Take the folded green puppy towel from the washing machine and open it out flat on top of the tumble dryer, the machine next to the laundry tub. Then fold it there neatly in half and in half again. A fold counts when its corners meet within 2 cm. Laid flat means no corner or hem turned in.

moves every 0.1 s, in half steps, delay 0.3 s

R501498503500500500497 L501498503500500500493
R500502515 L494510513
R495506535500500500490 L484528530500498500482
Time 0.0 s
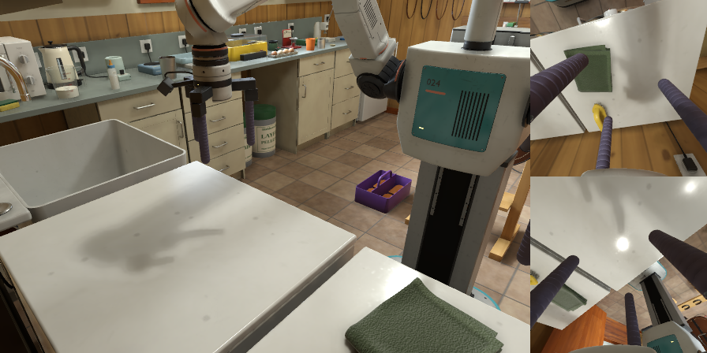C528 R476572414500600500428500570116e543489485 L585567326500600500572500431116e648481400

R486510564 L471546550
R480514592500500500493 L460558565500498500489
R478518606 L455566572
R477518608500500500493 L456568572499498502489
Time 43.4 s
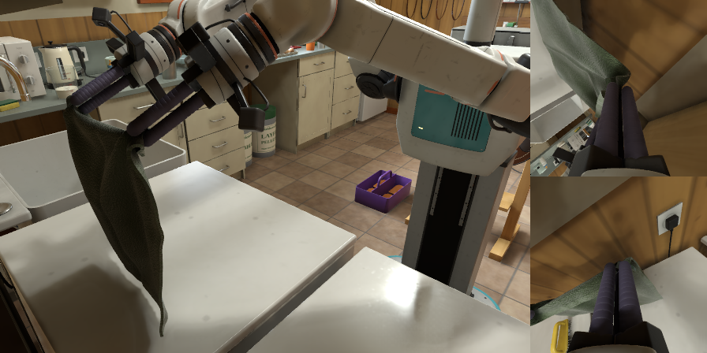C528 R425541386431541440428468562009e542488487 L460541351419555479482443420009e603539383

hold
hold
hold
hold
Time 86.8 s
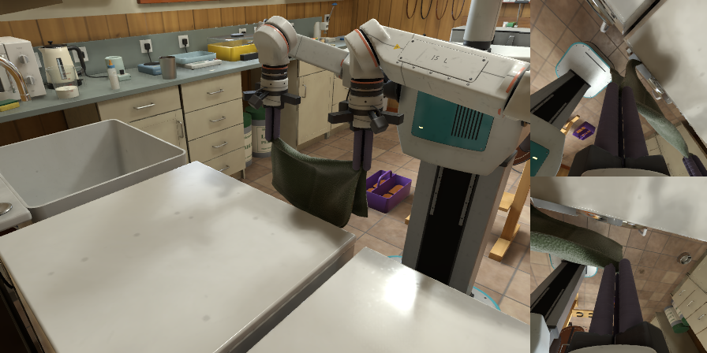C528 R504593473497600503404498472009e508537568 L552593426504600496404502472009e622545364

R444518440e479486434 L443518437e483534514
R444522440e480494432 L444524440e479536512
R446528440 L447532443e476540513
R448536441e490502465 L449538442e477544518
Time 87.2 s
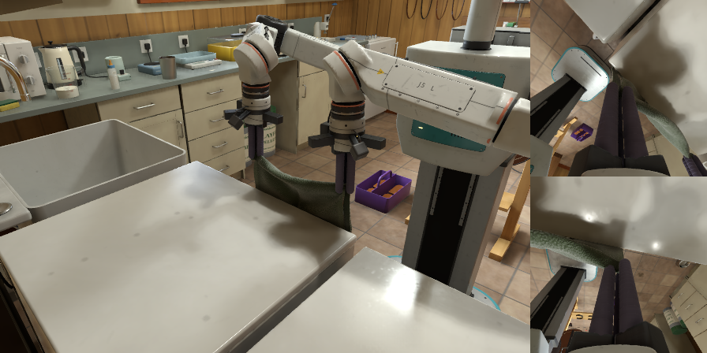C528 R492600461497600504404499472009e504533556 L540599414504600497404503472009e620554365

R449542444e485508432 L450542445e475546522
R451544447e484514429 L453544448e473544521
R457542450e488518435 L456544452e475540526
R464538458e490520445 L463538459e474536523
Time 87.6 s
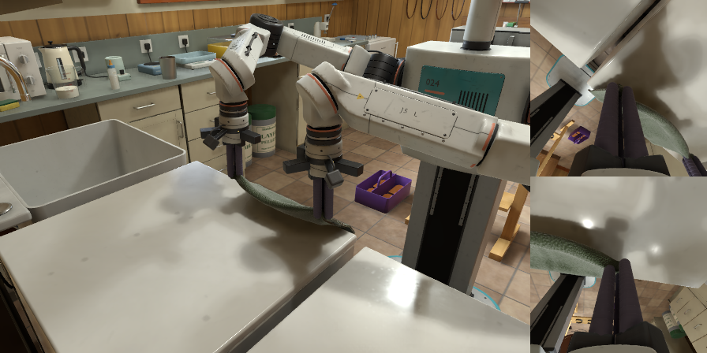C528 R479607448497600503404498472009e500532542 L528607401505600497404504472009e615562368

R469532466 L471532467e476528524
R477522474 L478524475e480518520
R486514483 L486516483e486516516
R495506491 L493506490e491510511
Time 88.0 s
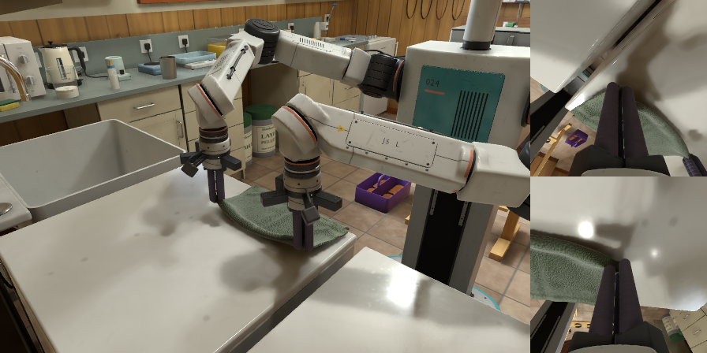C528 R469618437497600504404499472009e497535528 L517617390505600497404504472009e610570373

hold
R502498501
R502498501
R502492501 L502494501
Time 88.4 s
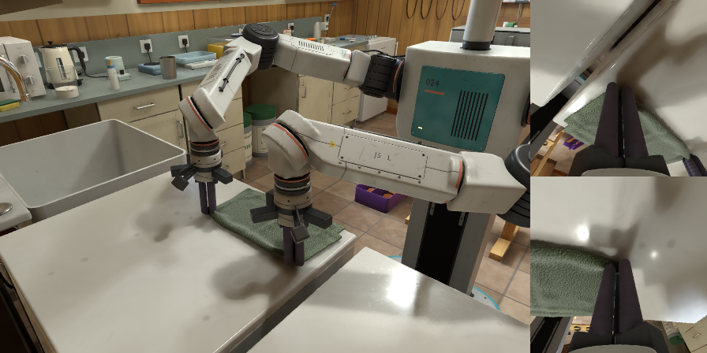C528 R465622433497600504404498472009e497537523 L513622386504600497404503472009e608573376

R501464498 L500466500502500501500
R497432497498500499500 L499432497503500503500
R495406496495500496500e508476497 L498406495503500503500e490452507
R494394493495500496500e509474491 L494394493505500504500e486448511
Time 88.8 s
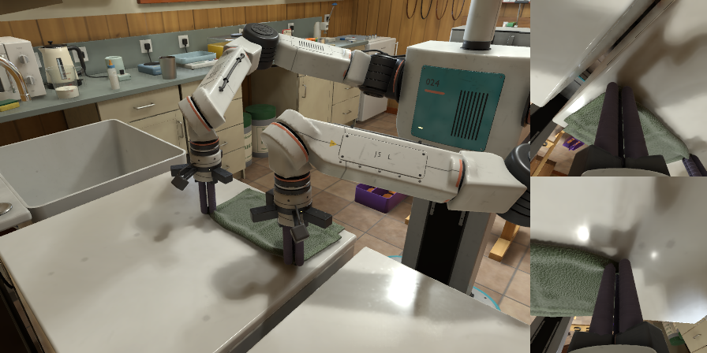C528 R465621433497600503404498472009e497537523 L513621386504600496404502472009e608573376

R484394486497500497500e510472474 L484394486504500506500e481442518
R476398476e512470453 L476396476500500509500e477442527
R466402467e516472435 L466404467498500510500e470444537
R460408462500500500500 L462410463497500512500e463442547
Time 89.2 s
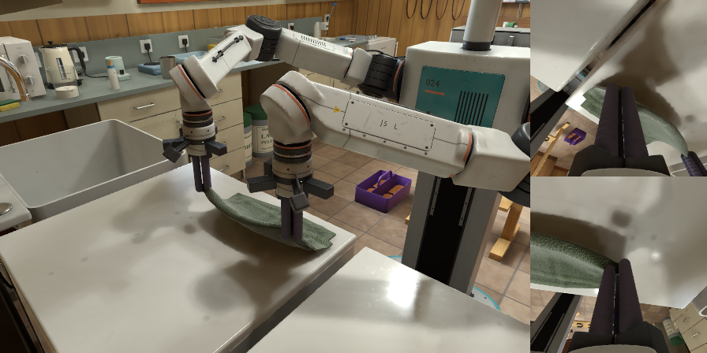C528 R463603432499600500404499472009e499531524 L512603385501600499404501472009e607562376

R464420464 L463420466497500512500e465448554
R471438472 L471436472498500510500e469456554
R485464484 L486464483
L498488495497500503500
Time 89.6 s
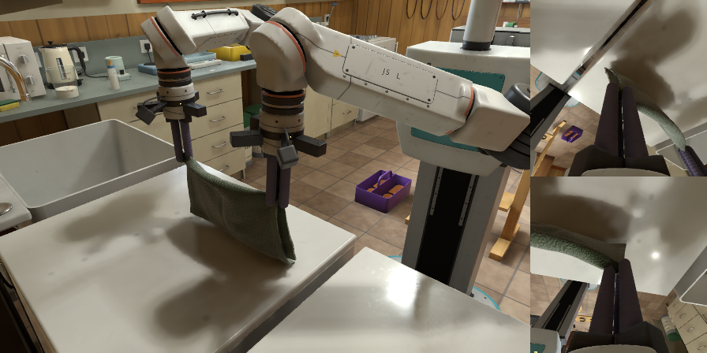C528 R455581425501600500404501472009e502524512 L504581378494600499404494472009e601549383

R504498502
hold
hold
L506498501
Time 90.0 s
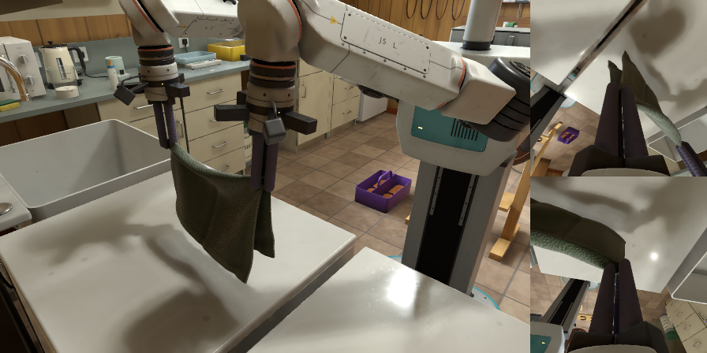C528 R451573421500600500404500472009e504522503 L499572374490599498404490472009e597542390

L509498500
L511498500
hold
L505498502
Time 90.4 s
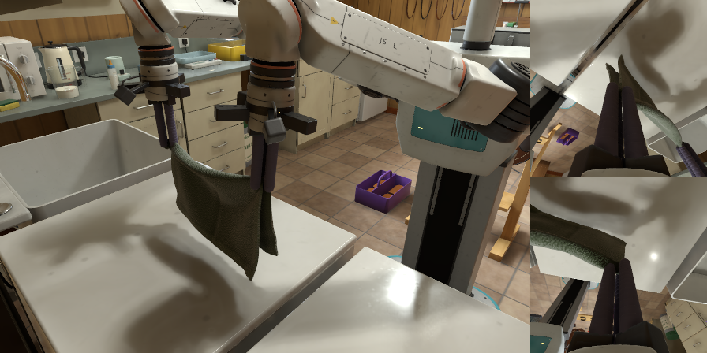C528 R451573421500600500404500472009e504522503 L499573374490599498404490472009e597542390

hold
hold
hold
hold
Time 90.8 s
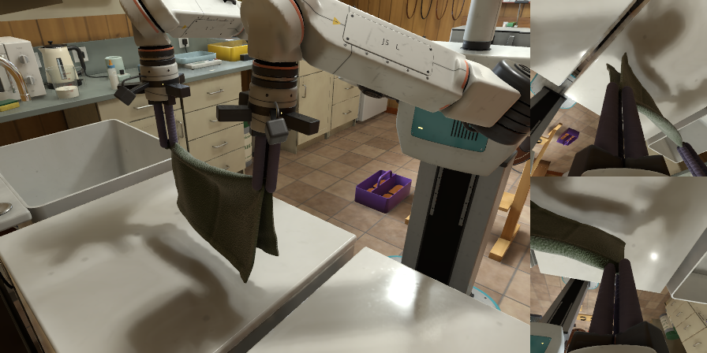C528 R451573421500600500404500472009e504522503 L500573374490599498404490472009e598543389

hold
hold
hold
hold
